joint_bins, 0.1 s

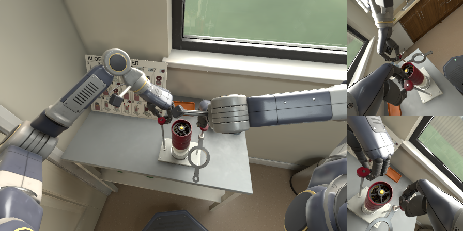R joints 43 99 -93 130 57 -86 100, 407 -133 243, 1 1 -100, 99 -17 1, 0, tips 28 50 116, 22 56 123, 6 62 123, -10 41 56, -22 42 51. L joints 24 69 -64 86 93 -87 -48, 448 4 243, 1 -1 -100, 24 97 0, 8, tips 5 -38 120, 25 -66 125, 6 -57 122, -10 -43 56, -22 -42 51. Torso joints 608. Base. Head -5 52. Camera 115 -8 682, 61 -5 -79, -9 -100 0

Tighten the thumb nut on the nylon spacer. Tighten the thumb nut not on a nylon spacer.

128 128 128 128 128 128 128 0 129 127 129 129 130 129 128 129 128 128 128 128 128 128 128 128 128 128 128 128 128 128 0 129 128 129 128 128 128 128 129 128 128 128 128 128 128 128 128 128 128 128 128 128
